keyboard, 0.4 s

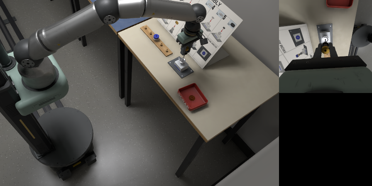R 264 902 815, 0 100 0, -84 0 -55, 24. Base. Camera 1030, 4 84 53, 100 -5 0

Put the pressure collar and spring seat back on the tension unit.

> f6 x1
